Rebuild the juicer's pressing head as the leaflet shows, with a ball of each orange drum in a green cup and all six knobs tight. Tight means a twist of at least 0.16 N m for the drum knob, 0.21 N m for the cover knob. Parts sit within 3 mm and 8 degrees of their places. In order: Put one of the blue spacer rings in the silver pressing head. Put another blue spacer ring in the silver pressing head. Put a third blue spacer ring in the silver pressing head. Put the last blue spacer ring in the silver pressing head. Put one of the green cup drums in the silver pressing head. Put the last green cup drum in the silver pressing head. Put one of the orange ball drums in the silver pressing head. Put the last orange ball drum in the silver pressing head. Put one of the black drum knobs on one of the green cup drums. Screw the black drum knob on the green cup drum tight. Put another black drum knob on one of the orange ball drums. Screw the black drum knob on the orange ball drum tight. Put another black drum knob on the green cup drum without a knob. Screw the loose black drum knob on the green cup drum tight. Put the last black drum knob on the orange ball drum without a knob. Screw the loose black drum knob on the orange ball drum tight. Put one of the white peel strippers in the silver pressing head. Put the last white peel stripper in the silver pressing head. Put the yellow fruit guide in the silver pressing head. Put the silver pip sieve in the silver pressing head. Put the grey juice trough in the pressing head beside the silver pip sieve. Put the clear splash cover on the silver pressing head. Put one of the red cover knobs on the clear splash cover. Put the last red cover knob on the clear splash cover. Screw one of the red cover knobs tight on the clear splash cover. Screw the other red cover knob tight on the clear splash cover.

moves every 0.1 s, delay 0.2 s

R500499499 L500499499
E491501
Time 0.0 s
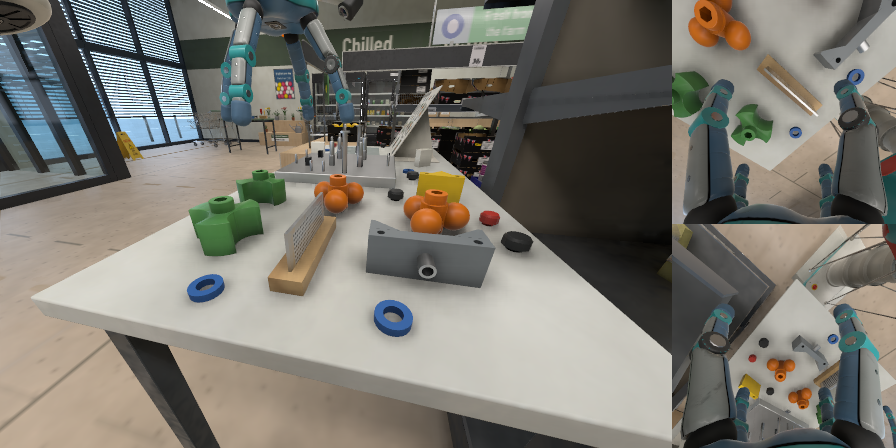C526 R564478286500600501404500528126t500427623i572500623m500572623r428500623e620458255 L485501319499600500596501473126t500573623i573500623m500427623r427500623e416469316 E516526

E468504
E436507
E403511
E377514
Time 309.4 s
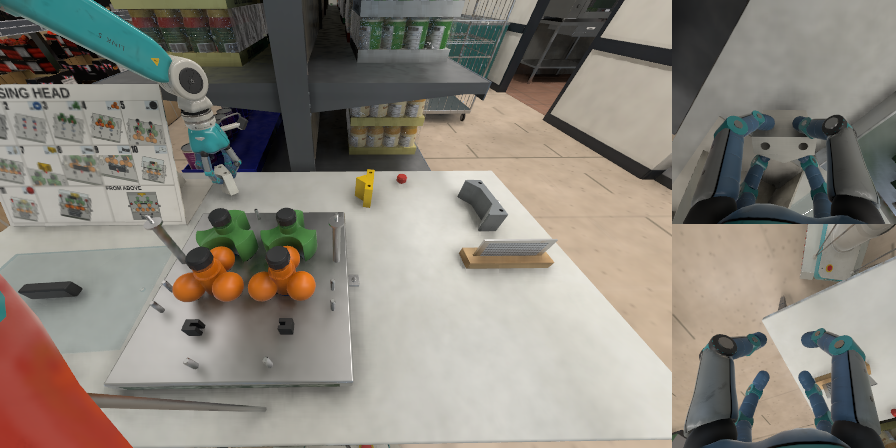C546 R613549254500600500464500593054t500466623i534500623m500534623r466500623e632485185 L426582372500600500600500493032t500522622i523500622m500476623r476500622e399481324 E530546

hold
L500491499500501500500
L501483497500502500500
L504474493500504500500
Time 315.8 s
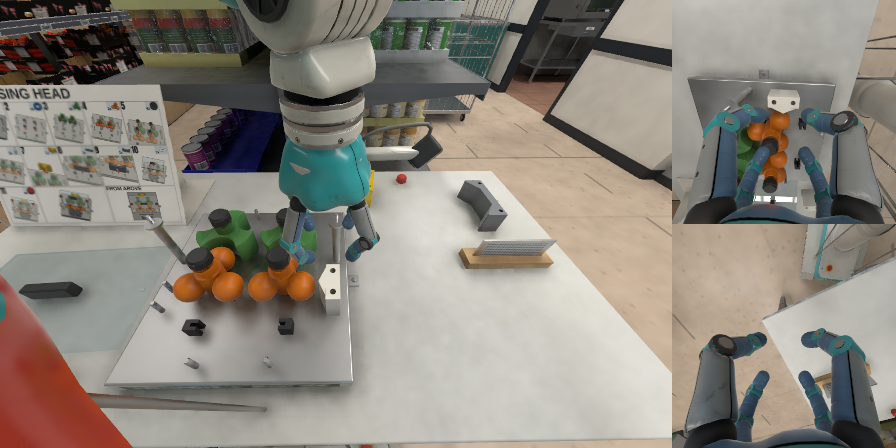C546 R613550254500600500464500593054t500466623i534500623m500534623r466500623e632484185 L497551293501600500575500434054t500534623i534500624m500466623r467500623e440477333 E530546

B500500502
B500500508
B500500518
B499500529
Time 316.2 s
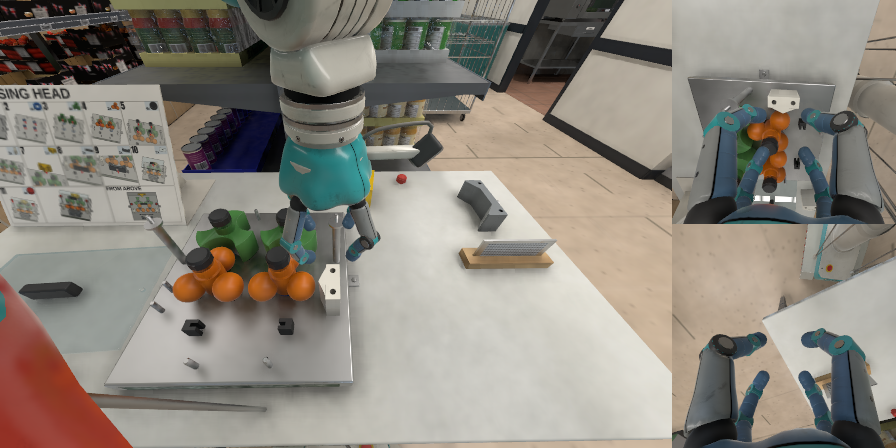C546 R613550254500600500464500593054t500466623i534500623m500534623r466500623e632484185 L497551293501600500575500434054t500534623i534500624m500466623r467500623e440477333 E530546

R499498500 L498499499 B499501538
B499502546
B499503553
R500499501 B499505560
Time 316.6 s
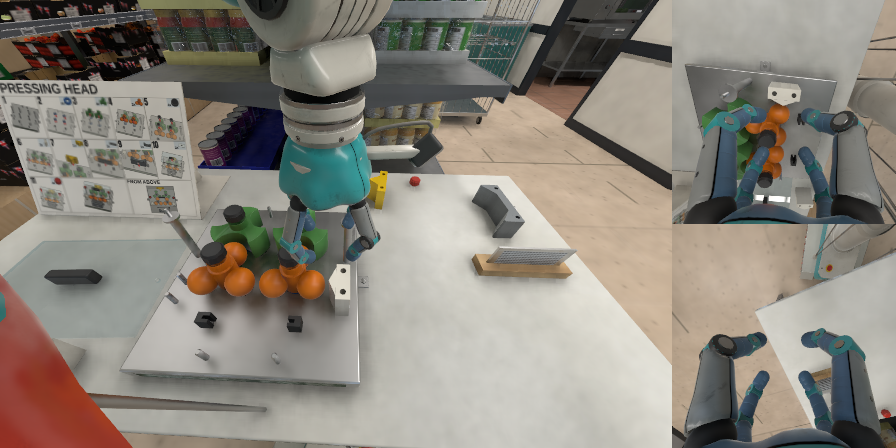C546 R613550254500600500464500593054t500466623i534500623m500534623r466500623e632484186 L497551293501600500575500434054t500534623i534500624m500466623r467500623e440477333 E530546

L499498500 B499506566
B499508570
L499499500500499500500 B498510574
R499499501 B497512577
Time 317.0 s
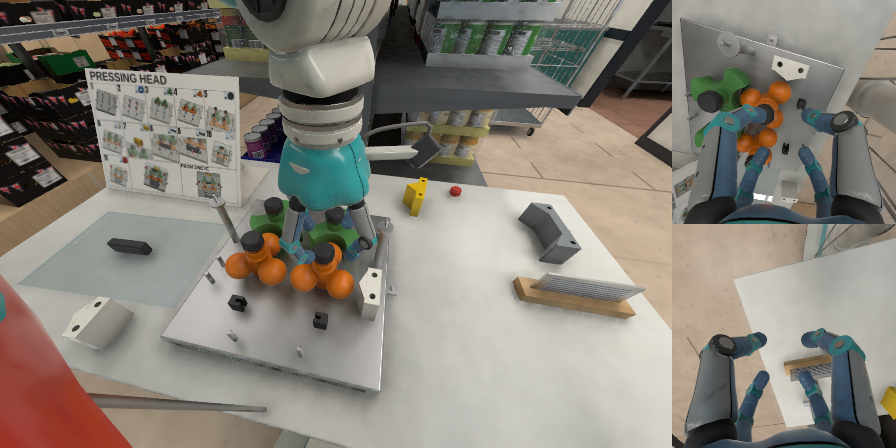C546 R613550254500600500464500593054t500466623i534500623m500534623r466500623e632484186 L497551293501600500575500434054t500534623i534500624m500466623r467500623e440477333 E530546

B497515580
B497518580
B496520577
B496523578
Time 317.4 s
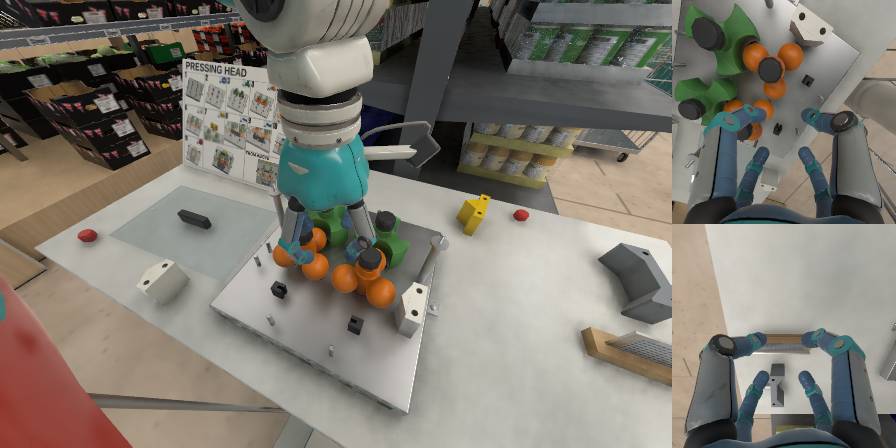C546 R612550254500600500464500593054t500466623i534500623m500534623r466500623e632485186 L496551293501600500576500435054t500534623i534500624m500466623r467500623e439477333 E530546

B497526578
B497528574
B498531572
B499533571
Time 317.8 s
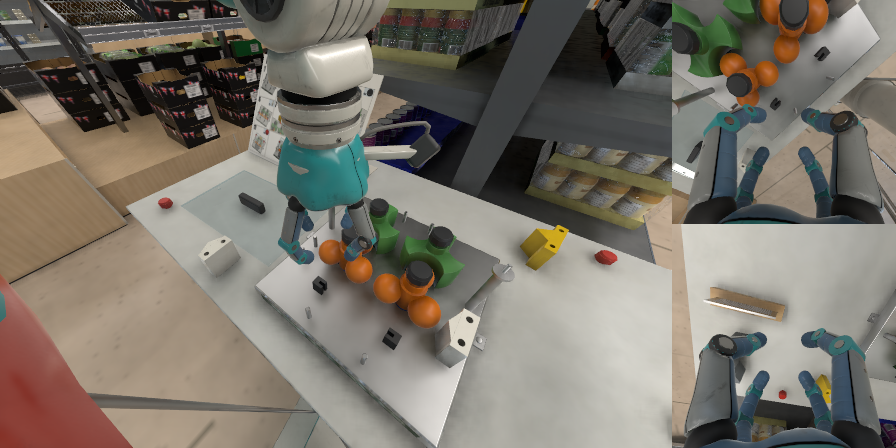C546 R612550254500600500464500593054t500466623i534500623m500534623r466500623e632485186 L496551293501600500576500435054t500534623i534500624m500466623r467500623e440477333 E530546

L499498500 B501535564
B502537559
B504539549
B505540534
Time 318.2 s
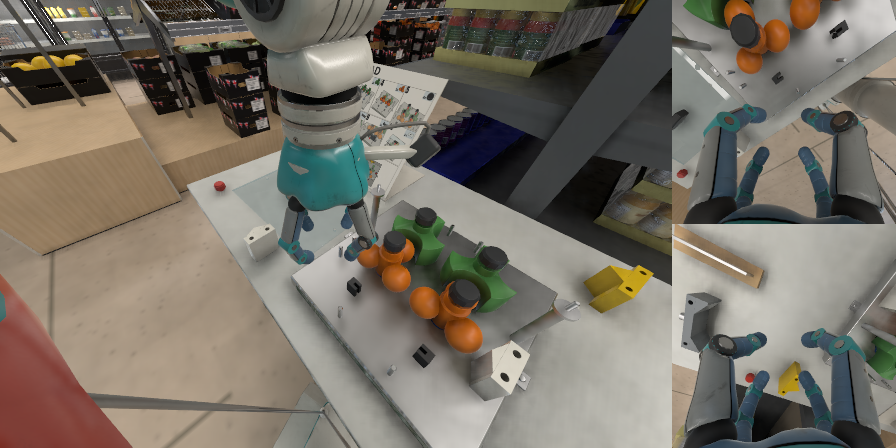C546 R613550254500600500464500593054t500466623i534500623m500534623r466500623e632485186 L496551293501600500576500435054t500534623i534500624m500466623r467500623e440477333 E530546

R500498499 L501499500 B505542518
B504543505
B503543505
R499498498 L499498498500501500500
